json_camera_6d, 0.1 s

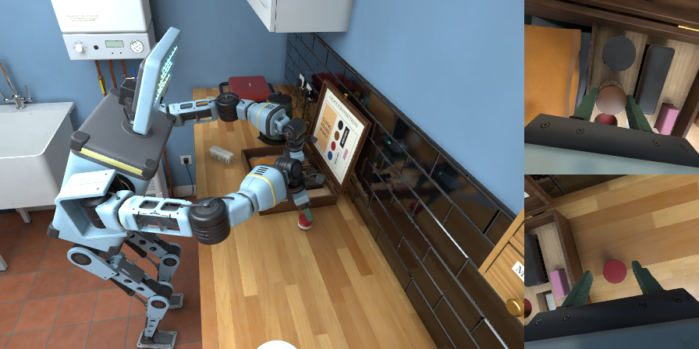R 158 124 1151, 38 68 63, 17 61 -77, 70. L 141 -11 1361, 10 77 63, 17 61 -77, 49. Base. Camera 885, 3 -79 -62
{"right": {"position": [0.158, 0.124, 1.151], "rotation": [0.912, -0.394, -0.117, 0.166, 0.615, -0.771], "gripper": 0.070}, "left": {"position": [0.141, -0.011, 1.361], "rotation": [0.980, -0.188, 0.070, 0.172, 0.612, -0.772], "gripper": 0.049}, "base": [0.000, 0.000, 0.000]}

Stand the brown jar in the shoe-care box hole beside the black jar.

{"right": {"position": [0.158, 0.124, 1.151], "rotation": [0.912, -0.394, -0.117, 0.166, 0.614, -0.771], "gripper": 0.070}, "left": {"position": [0.141, -0.006, 1.365], "rotation": [0.980, -0.187, 0.070, 0.172, 0.612, -0.772], "gripper": 0.039}, "base": [0.000, 0.000, 0.000]}
